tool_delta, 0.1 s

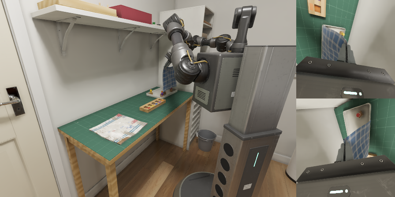R 279 171 1456, -49 80 35, 64 60 -47, 2. L 153 169 1280, -49 79 36, -64 -61 47, 3. Base. Camera 1263, 0 34 94, 100 0 0

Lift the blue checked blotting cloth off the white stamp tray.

R498498501500500500499 L502501502500500500503 B500500501
